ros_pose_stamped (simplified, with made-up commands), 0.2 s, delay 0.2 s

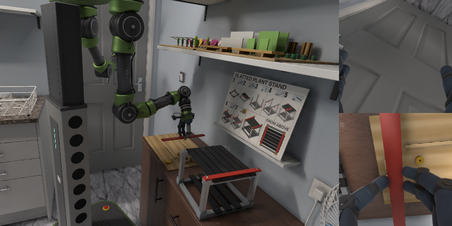R 394 -340 974, 0 1 -100, 32 95 1, 17, tips 0 -17 145, 12 17 147, -12 17 147. L 531 686 1110, 33 34 -88, -94 6 -33, 126, tips 0 75 145, 12 -74 147, -12 -74 147. Base. Camera -440 -1066 1471, 66 68 -32, 73 -67 8
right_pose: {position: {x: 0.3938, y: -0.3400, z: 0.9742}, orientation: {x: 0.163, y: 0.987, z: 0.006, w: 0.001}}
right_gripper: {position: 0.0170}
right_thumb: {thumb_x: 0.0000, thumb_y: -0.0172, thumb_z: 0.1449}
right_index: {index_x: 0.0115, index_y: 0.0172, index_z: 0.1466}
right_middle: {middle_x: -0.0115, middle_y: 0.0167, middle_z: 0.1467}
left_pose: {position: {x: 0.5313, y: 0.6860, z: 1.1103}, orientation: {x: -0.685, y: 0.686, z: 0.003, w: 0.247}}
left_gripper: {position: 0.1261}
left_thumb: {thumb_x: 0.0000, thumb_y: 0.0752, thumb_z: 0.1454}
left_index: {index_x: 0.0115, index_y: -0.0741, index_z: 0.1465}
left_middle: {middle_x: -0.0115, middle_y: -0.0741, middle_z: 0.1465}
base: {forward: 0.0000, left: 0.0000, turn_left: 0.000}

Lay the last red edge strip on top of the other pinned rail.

right_pose: {position: {x: 0.3322, y: -0.4251, z: 1.0132}, orientation: {x: 0.185, y: 0.983, z: 0.003, w: 0.000}}
right_gripper: {position: 0.0022}
right_thumb: {thumb_x: 0.0000, thumb_y: -0.0058, thumb_z: 0.1410}
right_index: {index_x: 0.0115, index_y: 0.0087, index_z: 0.1440}
right_middle: {middle_x: -0.0115, middle_y: 0.0070, middle_z: 0.1435}
left_pose: {position: {x: 0.5314, y: 0.6860, z: 1.1104}, orientation: {x: -0.685, y: 0.686, z: 0.004, w: 0.248}}
base: {forward: -0.0001, left: 0.0000, turn_left: 0.000}
